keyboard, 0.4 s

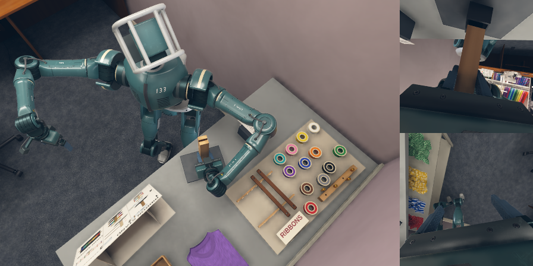R -622 1052 421, 0 100 0, -96 0 26, 110. L 3 1121 402, -23 51 83, -96 0 -27, 37. Base. Camera 1274, -1 91 41, 100 1 0

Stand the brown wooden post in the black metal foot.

L> f3 x10
